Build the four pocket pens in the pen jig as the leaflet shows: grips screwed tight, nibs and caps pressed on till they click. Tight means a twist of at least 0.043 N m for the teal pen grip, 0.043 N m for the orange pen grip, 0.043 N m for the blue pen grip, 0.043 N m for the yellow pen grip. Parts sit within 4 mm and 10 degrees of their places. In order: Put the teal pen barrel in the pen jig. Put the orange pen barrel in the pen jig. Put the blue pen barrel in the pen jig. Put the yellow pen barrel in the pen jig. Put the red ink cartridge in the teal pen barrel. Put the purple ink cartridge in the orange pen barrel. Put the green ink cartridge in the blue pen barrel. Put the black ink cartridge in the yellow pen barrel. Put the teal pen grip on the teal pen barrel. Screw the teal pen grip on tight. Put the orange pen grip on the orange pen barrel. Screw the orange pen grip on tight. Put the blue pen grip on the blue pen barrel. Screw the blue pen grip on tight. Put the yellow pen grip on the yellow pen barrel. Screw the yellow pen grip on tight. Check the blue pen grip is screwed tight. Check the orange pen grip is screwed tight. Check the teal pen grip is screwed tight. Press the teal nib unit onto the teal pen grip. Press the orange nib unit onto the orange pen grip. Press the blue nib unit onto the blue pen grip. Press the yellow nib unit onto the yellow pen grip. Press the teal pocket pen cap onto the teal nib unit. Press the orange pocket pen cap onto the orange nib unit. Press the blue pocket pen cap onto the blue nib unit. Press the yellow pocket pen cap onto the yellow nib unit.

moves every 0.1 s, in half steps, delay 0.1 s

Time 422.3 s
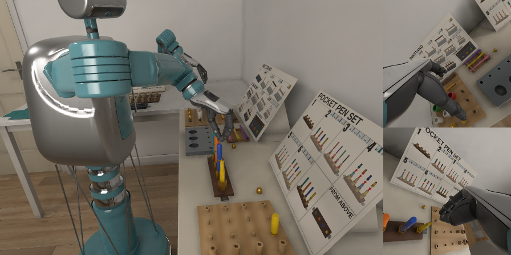C524 R514576403507600496588492453000t515541624i523550625m506550625e458516350 L494566532500600500400500497096t515512623i521394624m504394625e449562585

R519504467t500499499i500502500m500503500
R531510446t500492500i501510501m500511500
R541514429t500487500i502514500m500515500
R547520419i500514500m500513500
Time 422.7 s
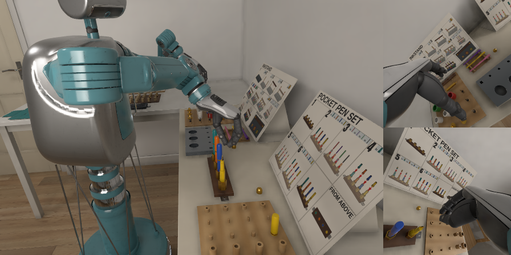C524 R520578392507600496588492453010t515534624i524558626m507559625e453519346 L494566532500600500400500497096t515512623i521394624m504394625e449562585

R550524413t500493500i499508499
R553528413i499503500
R552532414e488508493
R551538416
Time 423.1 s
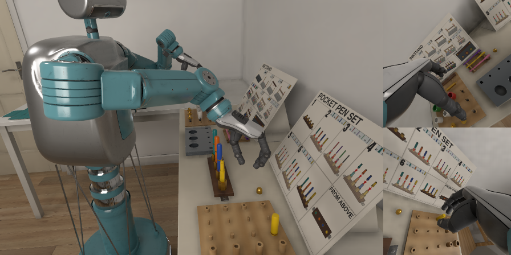C524 R531584373507600497588493454024t515528624i524566625m507566625e448522343 L494566532500600500400500497096t515512623i521394624m504394625e449562585

R546544420
R538552434
R531556451
R517550475
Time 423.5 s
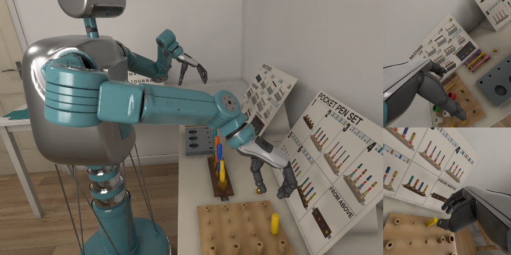C524 R539595358507600497588493453024t515528624i524566625m507567625e450525344 L494566532500600500400500497096t515512623i521394624m504394625e448562585

R505536491
R500518500
R501506503
hold
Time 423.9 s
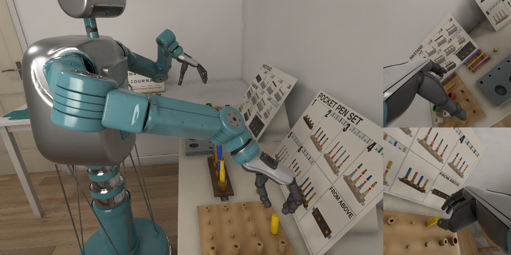C524 R540600357507600496588492453024t515528624i524566625m507567625e451527344 L494566532500600500400500497096t515512623i521394624m504394625e448562585

hold
R499512502
R499524502
R500530500
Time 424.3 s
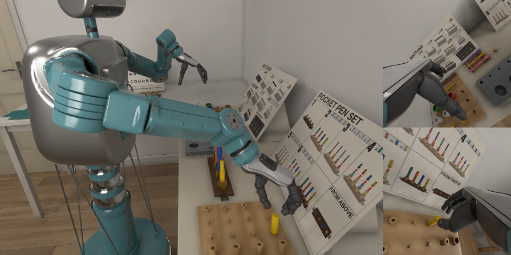C524 R540602358507600496588492454024t515528624i524566625m507567625e452528345 L494566532500600500400500497096t515512623i521394624m504394625e448562585

R500532500t500503500i500497500m500498500
R500528500t500505500i500495500m500495500
R500522500t500505500i500495500
R500512500t500504500i500495500m500495500
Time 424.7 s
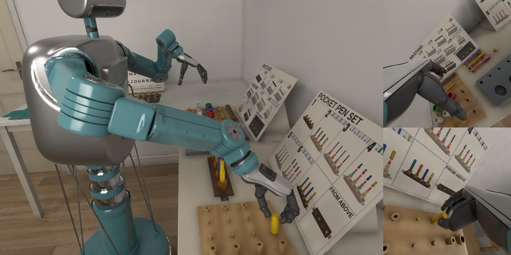C524 R540608358507600496588492453016t515532624i524562626m507563625e453530346 L494566532500600500400500497096t515512623i521394624m504394625e449562585

Rt500504500i500495500m500495500
Rt500504500i500494500m500495500
Rt500501500i500499500m500499500
Rt500505498i499498499m500499499
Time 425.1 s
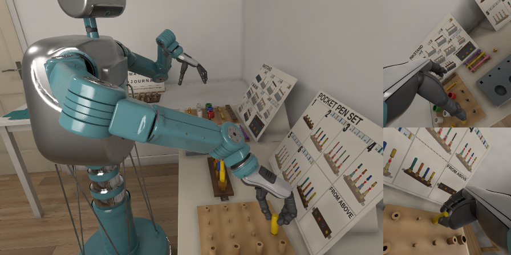C524 R540608358507600496588492453011t515533625i524558626m507559626e453530346 L494566532500600500400500497096t515512623i521394624m504394625e448562585

Rt501510497i499497498m500497498
Rt501511497i499495498m499495498
Rt501510497
Rt501510497i499494498m500494498
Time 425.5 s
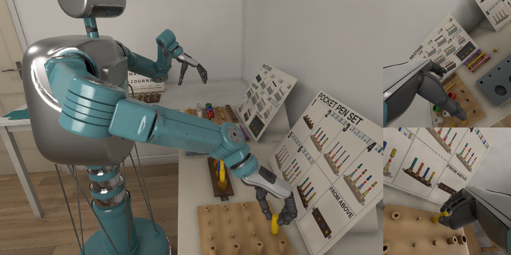C524 R540609358507600496588492453009t516535624i524558625m506559625e453530346 L494566532500600500400500497096t515512623i521394624m504394625e448562585

hold
hold
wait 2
R500498500
R500484500
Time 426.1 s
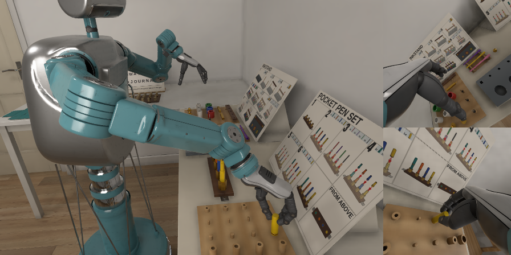C524 R540609358507600496588492453009t516535624i524558625m507559625e453530346 L494566532500600500400500497096t515512623i521394624m504394625e448562585

R500466500
R498454503
R494448510e486474492
R485442526
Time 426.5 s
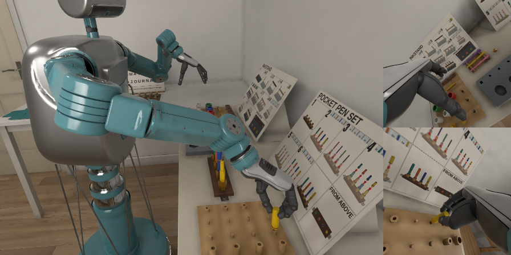C524 R540601358507600496588492453009t516535624i524558625m507559625e451527344 L494566532500600500400500497096t515512623i521394624m504394625e448562585

R474440545
R463440560
R457440570
R454444575
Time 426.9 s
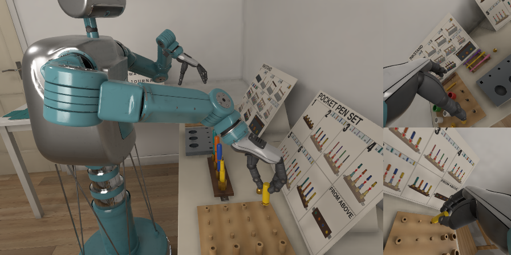C524 R533588369508600496588491454009t516535624i524558625m507559625e448523343 L494566532500600500400500497096t515512623i521394624m504394625e448562585

R455448578
R454454580
R454458580e523474516
R454464580e530472520
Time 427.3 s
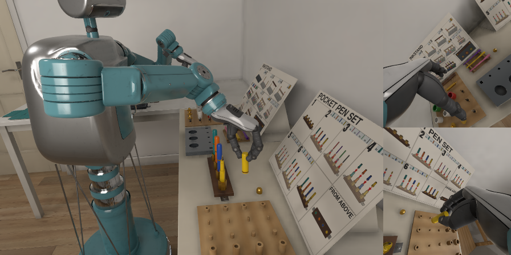C524 R523577386508600496588491453009t516535624i524558625m507559625e450519345 L494566532500600500400500497096t515512623i521394624m504394625e448562585

R456472576e532474525
R464488562
R473502547
R485516526
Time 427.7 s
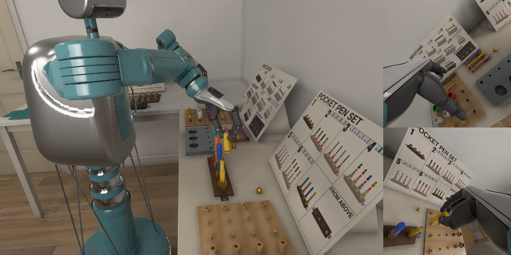C524 R515572401508600496588491454009t516535624i524558625m507559625e457515349 L494566532500600500400500497096t515512623i521394624m504394625e449562585

R494524510
hold
R500506500
hold
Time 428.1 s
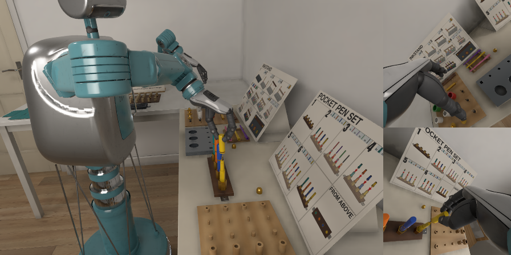C524 R514576403507600496588492454009t516535624i524558625m507559625e458516350 L494566532500600500400500497096t515512623i521394624m504394625e449562585

R500500500
hold
R500504500499500502500
R499508502
R499512502
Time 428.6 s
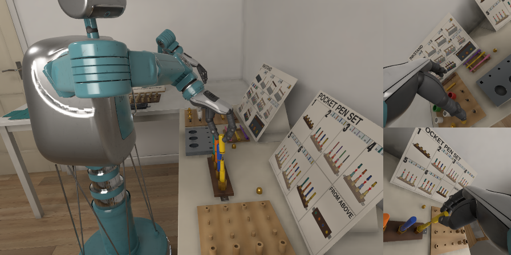C524 R514576403507600496588492453009t516535624i524558625m507559625e459516351 L494566532500600500400500497096t515512623i521394624m504394625e449562585

R500512500
R500512500
R500510500498500499500
R500510500
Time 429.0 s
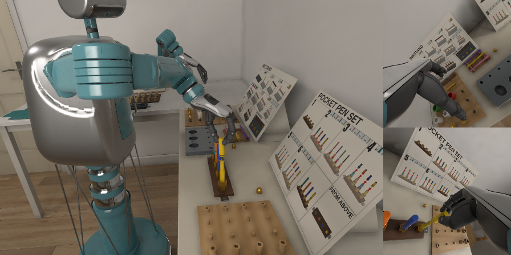C524 R514579403507600496588492453009t516535624i524558625m507559625e459517351 L494566532500600500400500497096t515512623i521394624m504394625e449562585

R500512500
R500512500t500510497i499495499m499494497
R500510500500502500500
R500508500500516500500
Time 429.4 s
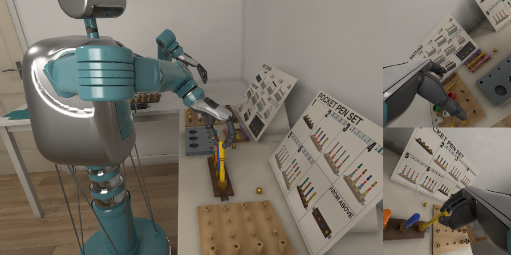C524 R514581403507600495588492453009t516535624i524558626m506559625e460518351 L494566532500600500400500497096t515512623i521394624m504394625e449562585

R502506501500530500500
R502506501500536500500
R500506500500536500500
R500504500500536500500e529494530
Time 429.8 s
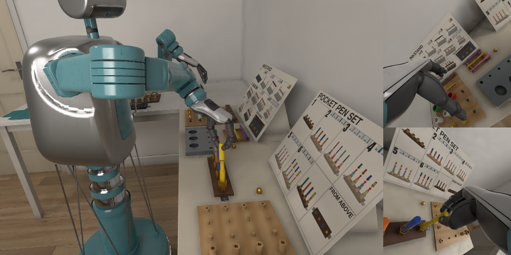C524 R514583403506600494576492436008t515535624i524557626m506559625e466519357 L494566532500600500400500497096t515512623i521394624m504394625e449562585

R502506501499538502500
R502508501499538502500
R501506503500536500500e524496530
R500504500500536500500e522482534
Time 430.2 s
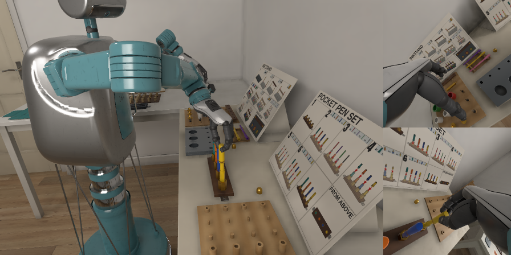C524 R514584403503600493555492417008t515535624i524557626m506559625e472518364 L494566532500600500400500497096t515512623i521394624m504394625e449562585

R500504500500536500500e521480535
R502504501500536500500e519484534
R502504501499536502500e518482533
R500506500499536502500e515486530
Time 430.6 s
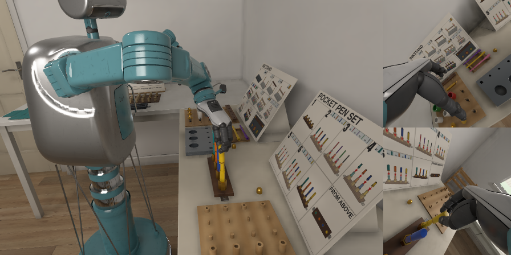C524 R514585403501600492531492405008t515535624i524557626m506559625e477514371 L494566532500600500400500497096t515512623i521394624m504394625e449562585

R500506500500534500500
R503508499500522500500
R501512498
R501512498
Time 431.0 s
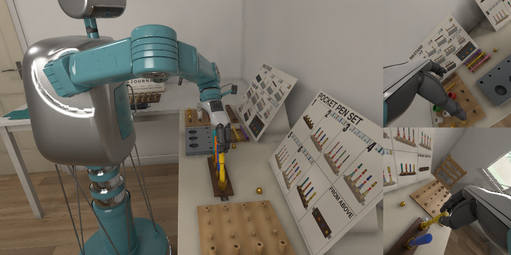C524 R514586403499600492511492401008t515535624i524557626m506559625e479514374 L494566532500600500400500497096t515512623i521394624m504394625e449562585

R500510500
R500508500
R500508500
R500510500
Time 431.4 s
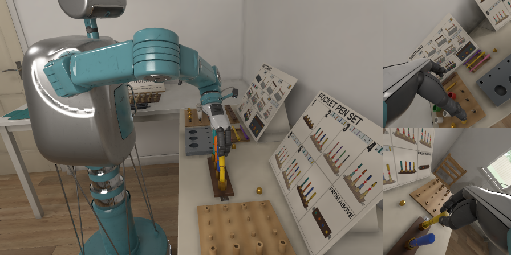C524 R514588403499600492511492401008t515535624i524557626m506559625e479515374 L494566532500600500400500497096t515512623i521394624m504394625e449562585

R500510500
R500508500
R500508500
hold
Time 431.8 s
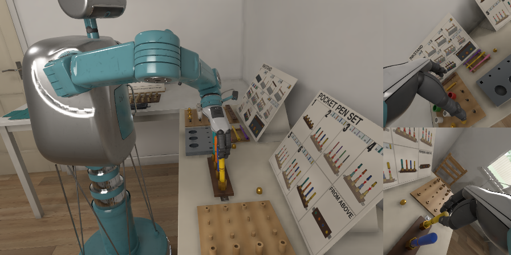C524 R514590403499600492511492401008t515535624i524557626m506559625e479517374 L494566532500600500400500497096t515512623i521394624m504394625e449562585

hold
hold
hold
Rt503516494i498493497m500491496
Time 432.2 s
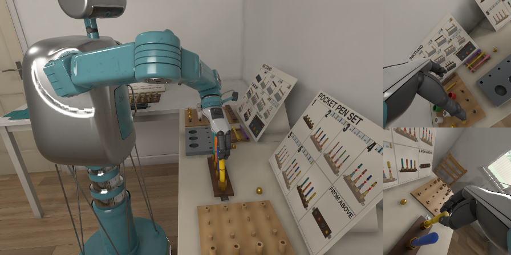C524 R514590403499600492511492401008t515535624i524557626m506559625e479517374 L494566532500600500400500497096t515512623i521394624m504394625e449562585

R500502500t503520492i498490496m500489495
R500504500t503521492
R500508500m499489495
R500510500
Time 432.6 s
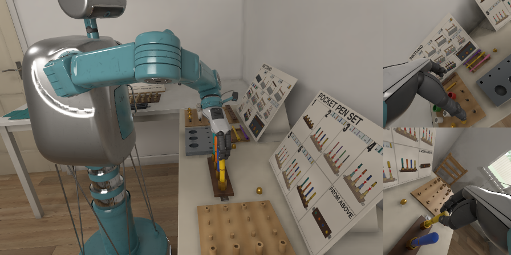C524 R514591403500600492511492401007t516536624i524557625m507559625e479517375 L494566532500600500400500497096t515512623i521394624m504394625e449562585

R500512500
R500512500
hold
R498510499
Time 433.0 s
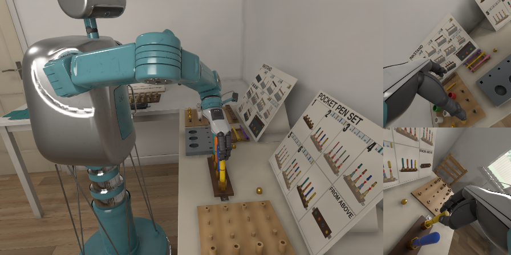C524 R514591403500600492511492401007t516536624i524557625m506559625e480517375 L494566532500600500400500497096t515512623i521394624m504394625e449562585

hold
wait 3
R498504499t501513496i498493498m500493497
R498498499t500503499i500498499m500498499
R500498500t500499500i500501500m500501500
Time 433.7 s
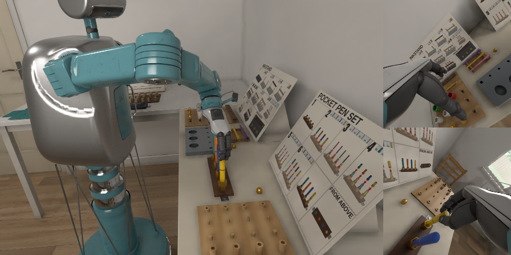C524 R514591403500600492511492401008t516535624i524557626m506559625e479517375 L494566532500600500400500497096t515512623i521394624m504394625e449562585

R500500500t500499500i500501500m500501500
Rt500499500i500502500m500502500
R500498500t500501500i500499500m500499500
R500484500t500497500i500504500m500504500
R501464498t500489500i500513500m500511500
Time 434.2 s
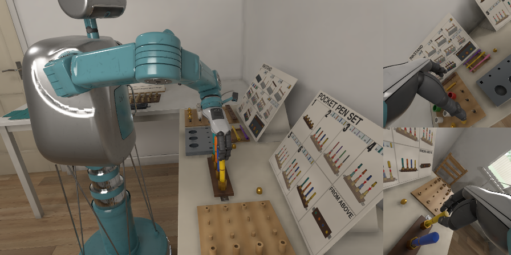C524 R514590403499600492511492401012t516533624i525559626m506561625e479516374 L494566532500600500400500497096t515512623i521394624m504394625e449562585

R500444493t500483500i499519499m500518500e489458496
R498432483t500482500i499519499m500518500e477438491
R499438462t500486500i499514500m500513500e469452473
R498452439e461476452
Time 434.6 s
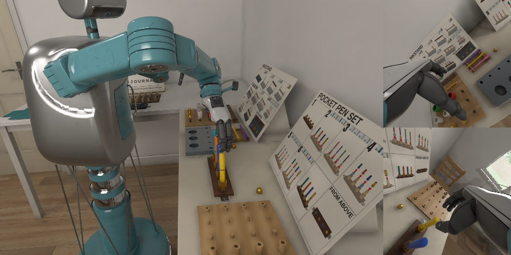C524 R514578401500600492511492401049t516516624i524579625m506580625e475506371 L494566532500600500400500497096t515512623i521394624m504394625e449562585

R498468416i500503500e453490441
R496480403e444496433
R496484399
R496484399
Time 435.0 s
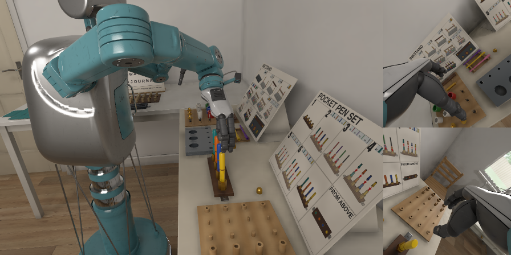C524 R513571382499600493511493401059t516510624i524584625m506584625e463505357 L494566532500600500400500497096t515512623i521394624m504394625e449562585

R496484399
R495484400
R496484410
R497488422
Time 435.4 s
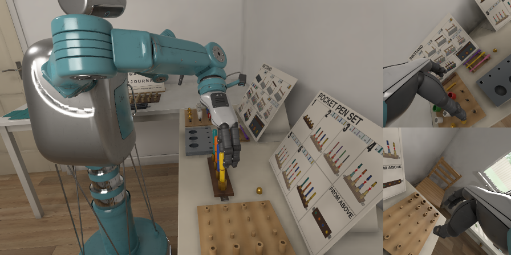C524 R512568360499600493511493401060t516510624i524584625m506584625e450509346 L494566532500600500400500497096t515512623i521394624m504394625e449562585

R499492442
R499494462
R498496483
hold
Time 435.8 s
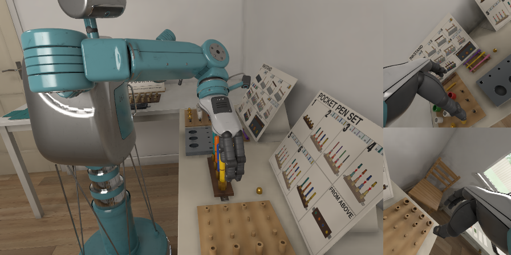C524 R511566349499600493511493401060t516510624i524584625m506584625e445512343 L494566532500600500400500497096t515512623i521394624m504394625e449562585

hold
R502500501
hold
hold
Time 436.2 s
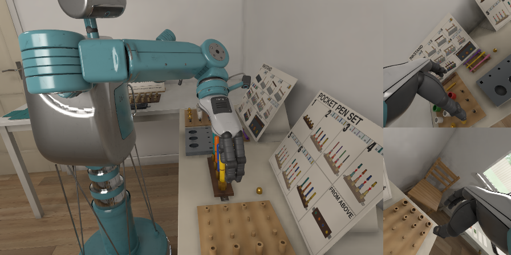C524 R511566349499600492511492401060t516510624i524584625m506584625e445512343 L494566532500600500400500497096t515512623i521394624m504394625e449562585

hold
hold
hold
hold
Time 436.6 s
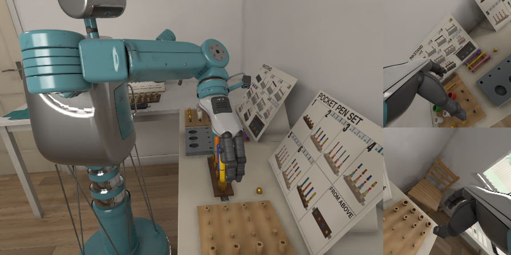C524 R511566349499600492511492401060t516510624i524584625m506584625e445512343 L494566532500600500400500497096t515512623i521394624m504394625e449562585

hold
hold
hold
hold
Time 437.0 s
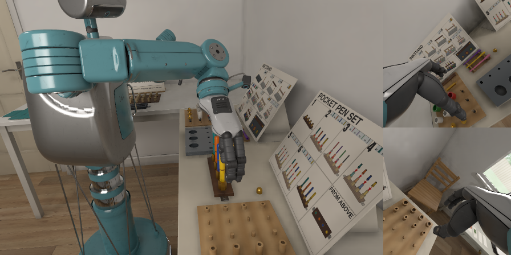C524 R511566349499600492511492401060t516510624i524584625m506584625e445512343 L494566532500600500400500497096t515512623i521394624m504394625e449562585

done
